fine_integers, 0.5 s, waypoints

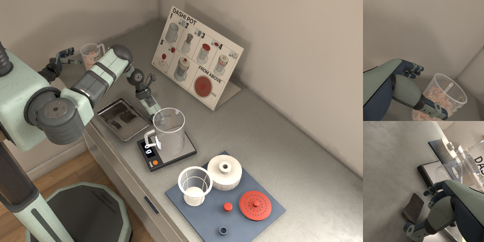R 470 -150 22, -1 0 -100, -15 -99 0, 45, tips 13 0 101, 13 79 102, 5 36 62, -8 34 56. L 438 306 131, 93 -31 -18, -31 -95 1, 81, tips 12 11 103, 18 -89 104, 3 -90 106, -11 -90 102. Base. Camera -142 -815 1130, 47 40 -78, 65 -76 0
46970,-14950,2206,31322,-2285,-93,4503,1269,-8,10126,1290,7869,10206,539,3641,6236,-840,3354,5578,43762,30628,13096,22449,-3504,18608,8060,1249,1070,10310,1781,-8879,10435,336,-8987,10563,-1075,-9007,10170,0,0,0

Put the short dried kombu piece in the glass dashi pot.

46938,-14975,-54,31317,-2317,-58,4434,1273,-16,10121,1294,7864,10210,534,3662,6289,-842,3354,5588,43664,30629,13148,22441,-3508,18618,8060,1251,1088,10360,1773,-8834,10452,340,-9001,10561,-1072,-9009,10166,-4,0,0
